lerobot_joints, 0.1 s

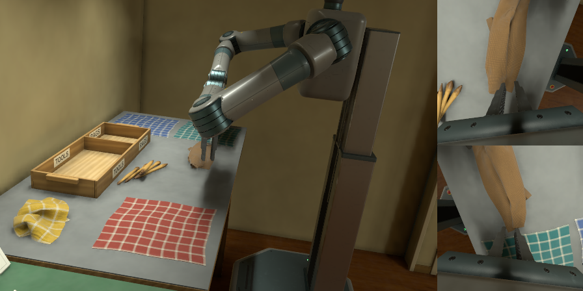R joints 76 35 -112 121 64 -72 27, 445 -141 39, 0 0 -100, 91 -41 0, 24. L joints 54 31 -85 121 56 -94 22, 425 93 38, 0 0 -100, -92 -40 0, 24. Torso joints 802. Base. Camera 254 1526 604, 9 -94 -34, -99 -13 10
{"right_j1.pos": 76.3, "right_j2.pos": 34.6, "right_j3.pos": -111.5, "right_j4.pos": 121.0, "right_j5.pos": 63.8, "right_j6.pos": -71.8, "right_j7.pos": 27.0, "right_grip.pos": 19, "left_j1.pos": 54.3, "left_j2.pos": 30.6, "left_j3.pos": -85.4, "left_j4.pos": 121.5, "left_j5.pos": 56.4, "left_j6.pos": -93.8, "left_j7.pos": 21.8, "left_grip.pos": 19, "t1.pos": 802.0, "forward.pos": 0.0, "left.pos": 0.0, "turn_left.pos": 0.0}

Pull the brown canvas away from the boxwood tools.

{"right_j1.pos": 74.6, "right_j2.pos": 34.7, "right_j3.pos": -109.0, "right_j4.pos": 121.4, "right_j5.pos": 63.5, "right_j6.pos": -73.9, "right_j7.pos": 39.8, "right_grip.pos": 21, "left_j1.pos": 52.5, "left_j2.pos": 30.2, "left_j3.pos": -83.0, "left_j4.pos": 121.8, "left_j5.pos": 55.8, "left_j6.pos": -95.9, "left_j7.pos": 34.1, "left_grip.pos": 21, "t1.pos": 801.9, "forward.pos": 0.0, "left.pos": 0.0, "turn_left.pos": 0.0}
